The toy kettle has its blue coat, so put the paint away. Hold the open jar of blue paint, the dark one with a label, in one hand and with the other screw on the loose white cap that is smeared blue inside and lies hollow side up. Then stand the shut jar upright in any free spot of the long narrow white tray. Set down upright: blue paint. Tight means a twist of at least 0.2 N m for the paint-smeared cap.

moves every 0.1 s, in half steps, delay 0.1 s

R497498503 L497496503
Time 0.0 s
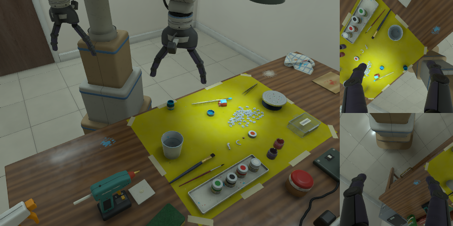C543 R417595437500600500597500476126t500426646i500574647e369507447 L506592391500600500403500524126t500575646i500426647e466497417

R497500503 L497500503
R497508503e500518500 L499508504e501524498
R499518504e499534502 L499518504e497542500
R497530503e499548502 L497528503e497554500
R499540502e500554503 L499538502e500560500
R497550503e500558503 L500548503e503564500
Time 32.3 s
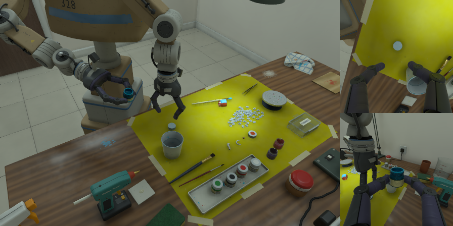C543 R468608387586521453452499412023t500481645i500520646e362581451 L499638400500600502587501451049t500533646i500467647e462531421

L519546528
L506518515497500500500
L499504507
hold
hold
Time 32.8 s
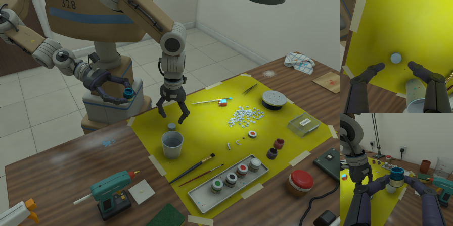C543 R468608387586521453452499412023t500481645i500520646e362581451 L503647405500600500587500452049t500533646i500467647e465539417

L499506502t500499500
L499516502t500495499i500507499
L499532502t500497500i500503500
L500538503t500493499i500509499
L500534503t500501500i500500501
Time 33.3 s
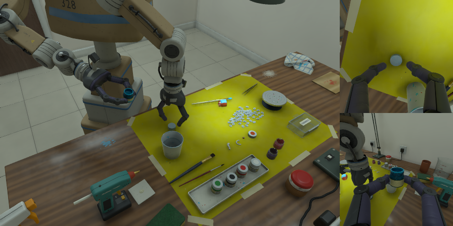C543 R468608387586521453452499412023t500481645i500520646e362581451 L503652405500600500587500452042t500530646i500471646e465542417

L497524503t500495500i500504500
L497512503i500504500
Li500505500
Lt500495500i500504500
Li500504500
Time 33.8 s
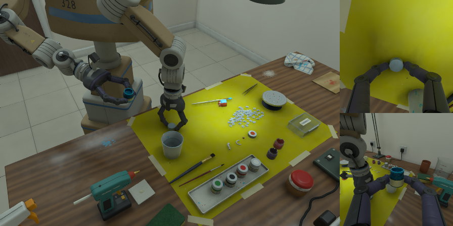C543 R468608387586521453452499412023t500481645i500520646e362581451 L503657405500600500588500452031t500524646i500476646e466547416

Lt500501500i500501500
Lt500495498i500509497
Lt500489496i500518494
Lt500483494i500524491
hold
L499494502
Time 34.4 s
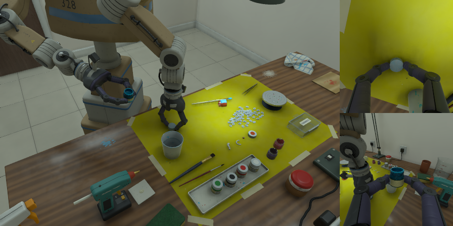C543 R468608387586521453452499412023t500481645i500520646e362581451 L503657405500600500588500452026t500522646i500479646e466547416

L499480502t500484494
L499460502
L494428498500496500500
L488402493500494500500
L478390482502486501500
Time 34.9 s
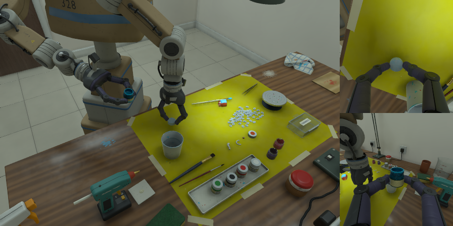C543 R468608387586521453452499412023t500481645i500520646e362581451 L502647404500600499588500453025t500521645i500479646e465541417

L467392474505480507500
L460402467512476517500
L456408465518472525500
L463408460518472522500e571440501
L468404454514472514500
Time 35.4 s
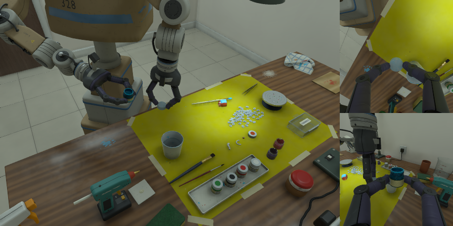C543 R468608387586521453452499412023t500481645i500520646e362581451 L493621396487599507595514472025t500521645i500479646e467522422

L468400451508472506500
L465402454506472502500
L462420464504476498500
L456442478503482500500e508490506
L444468493503490500500
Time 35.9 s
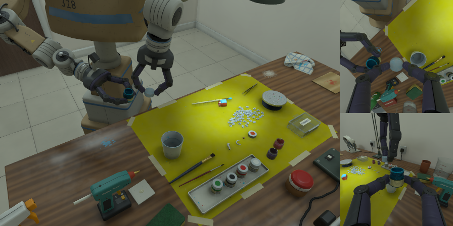C543 R468608387586521453452499412023t500481645i500520646e362581451 L485599385482598510598518495025t500521645i500479646e477509426

L437490508
L440500513
L453502513
L474500510
hold
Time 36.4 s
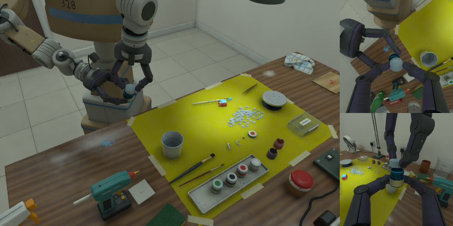C543 R468608387586521453452499412023t500481645i500520646e362581451 L471597385482598511598518498025t500521645i500479646e470508429

L497498503
hold
L497498503500498500500
L499498504500492500500
L499498504501482498500
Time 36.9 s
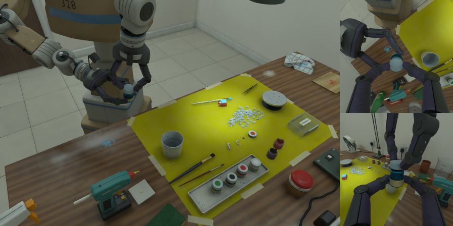C543 R468608387586521453452499412023t500481645i500520646e362581451 L471597385482598511598519499025t500521645i500479646e470508429

L499498504505468497500
L499500502508454493500
L500500503509446495500
L499500504509444495500
L499500504507454495500
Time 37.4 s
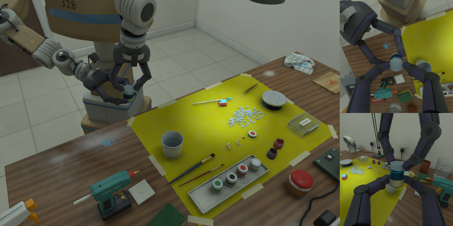C543 R468608387586521453452499412023t500481645i500520646e362581451 L471598385481598510593514535025t500521645i500479646e471507430

L497504503505470497500
L496508505503486497500
L496510505500500500500
L496506505493530502500
L497500503488562506500
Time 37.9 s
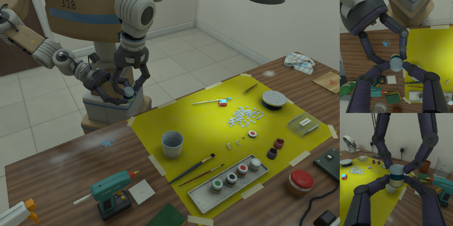C543 R468608387586521453452499412023t500481645i500520646e362581451 L471600386482598510586511549025t500521645i500479646e471507430

L497500503482592509500
L497500503480608512500
L497500503480616512500
L497498503478616511500
L499500504478616511500e498514490
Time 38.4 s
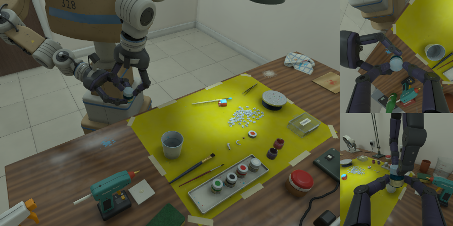C543 R468608387586521453452499412023t500481645i500520646e362581451 L470600386481598510595520476025t500521645i500479646e467511429

L499500504477618512500e503508493
L497500503479616514500e508504493
L497500503478616511500
L497500503477618512500e502506494
L497500503477616512500e507502495
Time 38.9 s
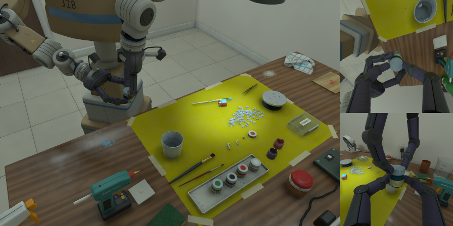C543 R468608387586521453452499412023t500481645i500520646e362581451 L470600386481598510517513402025t500521645i500479646e466512428

L499500504477618512500e508502496
L499500504478618511500e505504497
L497500503478616511500
L497498503477618512500e502506494
L499500504477618512500e502504494
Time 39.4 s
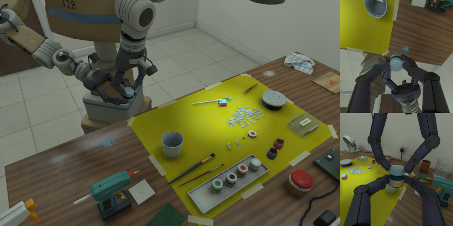C543 R468608387586521453452499412023t500481645i500520646e362581451 L471600386482598511425493434025t500521645i500479646e467512428

L499500504477616512500e505500497
L499500504478616511500e504504495
L497500503478616511500e502508494
L497500503478618511500e502506494
L497500503477618512500
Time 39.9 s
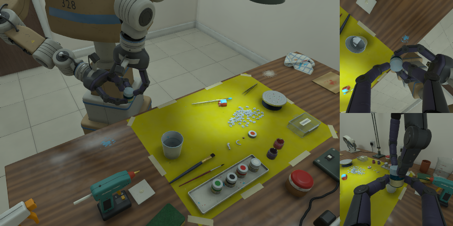C543 R468608387586521453452499412023t500481645i500520646e362581451 L470600386482598510407480531025t500521645i500479646e466512428

L499500504479616514500e505504494
L499502504480618512500e507504495
L500500503478618511500e507502495
L499500502478612511500
L497500503480604512500e502506494
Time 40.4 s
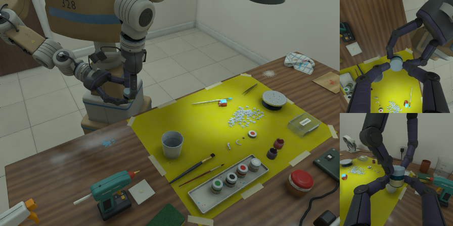C543 R468608387586521453452499412023t500481645i500520646e362581451 L471600386482598510480487597025t500521645i500480646e466512428

L497500503485586509500t500488496i500516495
L497500503491552505500t500496499i500506499
L497500503496520502500t500501500i500499500
Lt500503500i500497500
Lt500504500i500495500
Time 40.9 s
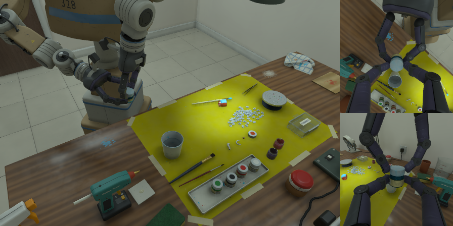C543 R468608387586521453452499412023t500481645i500520646e362581451 L470601386482598510529496596028t500523646i500478646e465513428

Lt500506500i500493500
Lt500506500
Lt500503500
L499496504500496500500
L499498504505468497500e513492500
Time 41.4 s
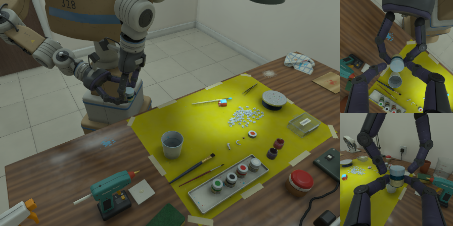C543 R469608387586521453452499412023t500481645i500520646e362581451 L470601386482598510529496596042t500530646i500471646e465513428

L499498504511436493500
L500496503516408490500
L499496502520392488500
L497496503523386488500
L497498503523382488500e508502496
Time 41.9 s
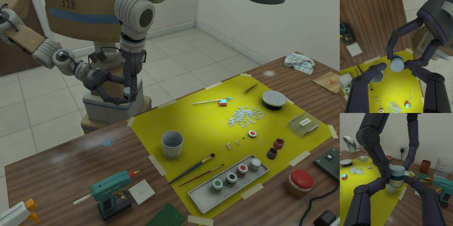C543 R468608387586521453452499412023t500481645i500520646e362581451 L471601386482598510471485594042t500530646i500471646e468510429

L499498504520382488500
L499498504521382486500e499508494
L499496504520384488500e501508493
L499498502521384486500
L497498503523380488500e507504495
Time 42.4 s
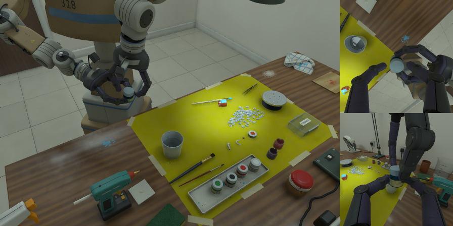C543 R468608387586521453452499412023t500481645i500520646e362581451 L470601386482598511404480519042t500530646i500471646e468510429

L499498504523380488500e505506494
L499498504520382488500e501506496
L499498504521382486500e501504496
L497496503521382486500
L497496503523384488500e504504495
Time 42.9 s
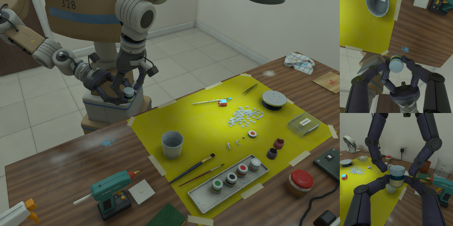C543 R468608387586521453452499412023t500481645i500520646e362581451 L470601386482598511444498417042t500530646i500471646e468510428

L499498504519396489500
L500498503515412491500e504506495
L497496503509448495500
hold
hold
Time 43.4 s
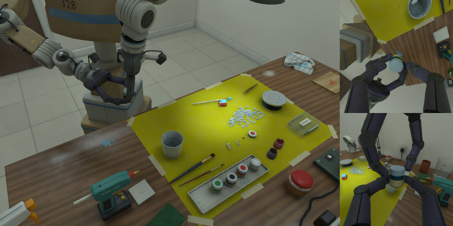C543 R468608387586521453452499412023t500481645i500520646e362581451 L470601386481598510512513402042t500530646i500471646e468510429

L499498504500500500500
hold
L500498503t500496499i500505499
L502496504t500496500i500504500
Lt500496501i500503501
Lt500497501i500503501
Lt500496500i500504500
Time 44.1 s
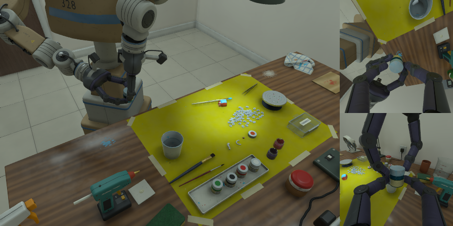C543 R468608387586521453452499412023t500481645i500520646e362581451 L471601386481598510513513402035t500526646i500474646e469510429

Lt500495500i500505500
Lt500495500i500505500
Lt500495498i500507498
Lt500486494i500521492
Lt500478490i500533484
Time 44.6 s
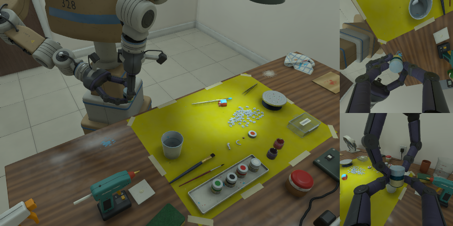C543 R468608387586521453452499412023t500481645i500520646e362581451 L471601386481598510513513402028t500522646i500477647e469510429

Lt500477490i500535483
L497496503497504500500t500476490i500535483
L497496503495528503500
L497496503489558507500
L500498503485582509500
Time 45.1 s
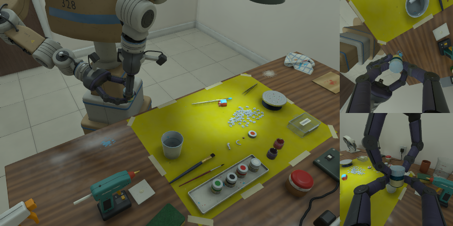C543 R468608387586521453452499412023t500481645i500520646e362581451 L470601386481598510500511401025t500521645i500479646e468510429

L500498503482596509500
L499496504480602509500e498510493
L499496504481602511500
L499496504480604512500e505502497
L499498504481604511500
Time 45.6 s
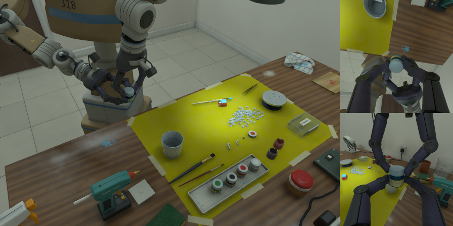C543 R469608387586521453452499412023t500481645i500520646e362581451 L471601386482598511431495428025t500521645i500479646e466513428

L499496504480604512500e507498498
L499498504481604511500
L499496504481602511500e507498498
L499498504480602509500
L499496504482592509500e504500498
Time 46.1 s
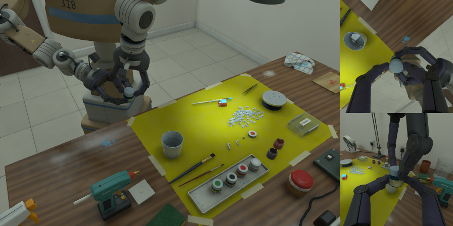C543 R469608387586521453452499412023t500480646i500520646e362581451 L470601386482598511404480521025t500521646i500479646e466513428

L500498503487576507500
L500496503491548505500e509500495
hold
Ri500468484
hold
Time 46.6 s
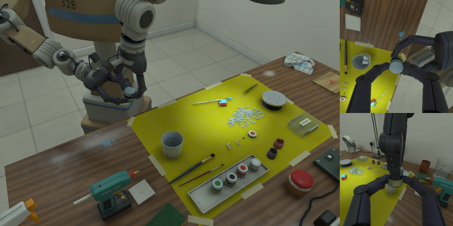C543 R469608387585521452452499413023t500479646i500518644e362581451 L470602386482598510424479562025t500521646i500479646e466512428

L500496503500504500500
L500498503496522502500
L500498503492540504500e501506496
Ri500469486 L500496503493534502500
L500496503
hold
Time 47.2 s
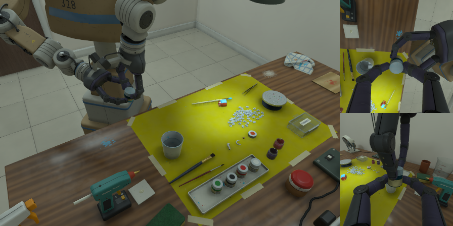C543 R469608387585521452451499413023t500478647i500517644e362581451 L470602386482598511437480575025t500521646i500479646e466513428

hold
Lt500487495i500518493
Rt500527487i500471487 Lt500501500i500501500
Lt500502500i500498500
Lt500504500i500496500
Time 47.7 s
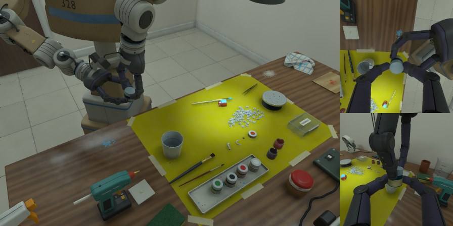C543 R469608387585521452451499413023t500478647i500517644e362581451 L470602386482598511439480577026t500522646i500479646e466513428

Lt500508500i500491500
Ri500467484 Lt500509500
Lt500505500
Lt500501500
L497496503496498502500
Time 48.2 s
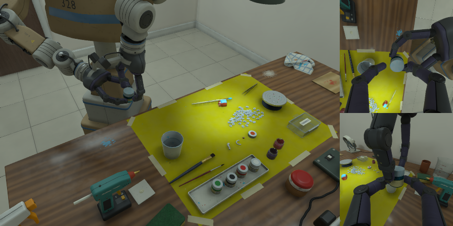C543 R468608387586521453452499412023t500480645i500520646e362581451 L471602386482598511439481577045t500532646i500470646e466513428

L499498504492492507500
L499498507483484515500
L502498510473474524500
L504498511464464532500e507474516
L504500511457456540500
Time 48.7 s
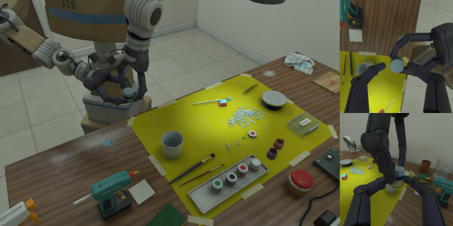C543 R468608387586521453452499412023t500480645i500520646e362581451 L470602386472596497433483572046t500532646i500469646e464510430

L503502513456456542500
L501502511457458537500
L502500507467466528500
L501498506478476518500e549506481
L499498504487486513500
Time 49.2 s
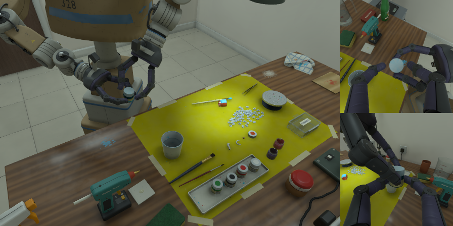C543 R469608387586521453452499412023t500480645i500520646e362581451 L471602387454575452416481551046t500531646i500469646e473507429

hold
hold
hold
hold
L499496504498500499500i500501500
Rt500523490i500468485 L498496506t500495499i500507499
